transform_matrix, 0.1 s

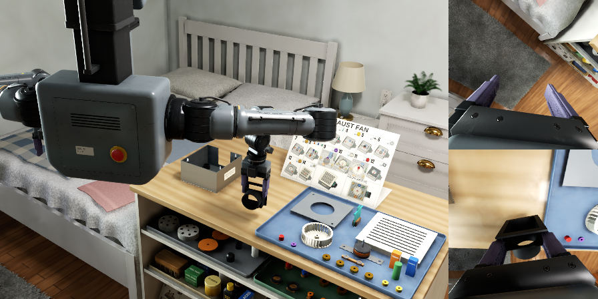R 341 -373 112, 1 0 -100, -23 -97 0, 68. L 331 401 181, 1 0 -100, 0 -100 0, 94. Base. Camera -1151 -533 1004, 88 16 -44, 19 -98 2
right matrix: 0.972 -0.235 0.005 0.341 -0.235 -0.972 0.002 -0.373 0.005 -0.003 -1.000 0.112; gripper: 0.068
left matrix: 1.000 -0.003 0.007 0.331 -0.003 -1.000 0.001 0.401 0.007 -0.001 -1.000 0.181; gripper: 0.094
base: 0.000 0.000 0.000

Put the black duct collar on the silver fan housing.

right matrix: 0.997 -0.074 0.006 0.354 -0.074 -0.997 0.002 -0.361 0.006 -0.003 -1.000 0.122; gripper: 0.058
left matrix: 1.000 -0.003 0.007 0.331 -0.003 -1.000 0.000 0.401 0.007 0.000 -1.000 0.181
